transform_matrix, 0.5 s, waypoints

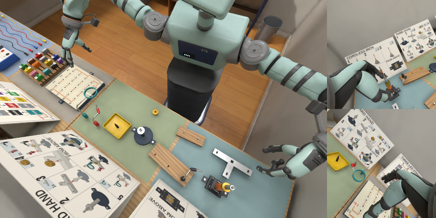R 443 -419 238, 0 0 -100, 98 -21 0, 81, tips 13 -10 103, 18 89 104, 3 90 105. L 563 306 280, -6 -42 -91, -99 14 0, 25, tips 13 -14 104, 12 -65 105, 5 -36 62. Base. Camera 719 95 694, -40 -20 -90, -42 91 -2
right matrix: 0.206 0.979 -0.002 0.443 0.979 -0.206 0.002 -0.419 0.001 -0.002 -1.000 0.238; gripper: 0.081; thumb: 0.013 -0.010 0.103; index: 0.018 0.089 0.104; middle: 0.003 0.090 0.105
left matrix: -0.122 -0.991 -0.059 0.563 -0.898 0.136 -0.419 0.306 0.423 0.002 -0.906 0.280; gripper: 0.025; thumb: 0.013 -0.014 0.104; index: 0.012 -0.065 0.105; middle: 0.005 -0.036 0.062
base: 0.000 0.000 0.000

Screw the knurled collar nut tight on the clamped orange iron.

done
